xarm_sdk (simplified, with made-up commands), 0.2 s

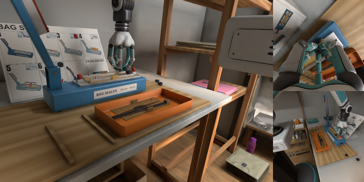R 634 85 113, 0 0 -100, -100 6 0, 19, tips 0 -18 145, 17 -5 145, 10 14 145, -10 14 145, -16 -6 145. Base. Camera 33 494 264, 72 -61 -33, -63 -78 6
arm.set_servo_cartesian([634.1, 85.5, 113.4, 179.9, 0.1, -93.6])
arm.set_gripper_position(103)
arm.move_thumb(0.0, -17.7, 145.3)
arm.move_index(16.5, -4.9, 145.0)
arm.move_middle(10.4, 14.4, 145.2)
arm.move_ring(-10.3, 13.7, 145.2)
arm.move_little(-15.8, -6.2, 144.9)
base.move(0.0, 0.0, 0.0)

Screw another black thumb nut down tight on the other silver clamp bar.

arm.set_servo_cartesian([634.4, 85.8, 112.5, 179.9, 0.1, -105.1])
arm.set_gripper_position(24)
arm.move_thumb(0.0, -8.0, 139.8)
arm.move_index(6.2, -1.6, 139.2)
arm.move_middle(5.3, 2.5, 138.2)
arm.move_ring(-3.7, 2.0, 137.6)
arm.move_little(-6.1, -1.9, 139.3)
base.move(0.0, 0.2, 0.0)
